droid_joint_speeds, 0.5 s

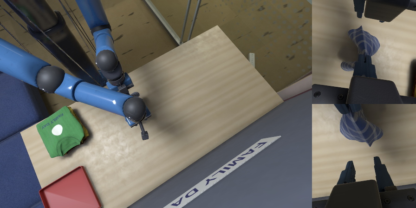R joints -37 44 55 1 -101 -141, 547 148 221, -4 0 -100, 2 100 0, 40. L joints -13 -6 131 -5 -104 9, 439 152 249, 38 -1 -93, -3 -100 0, 2. Torso joints 801. Base. Camera 721 128 993, -25 15 -96, 54 84 0

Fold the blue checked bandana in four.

[0.00, 0.00, 0.00, 0.00, 0.00, 0.00, 0.57, 0.00, 0.00, 0.00, 0.00, 0.00, 0.00, 1.00, 0.000, 0.000, 0.000, 0.000]
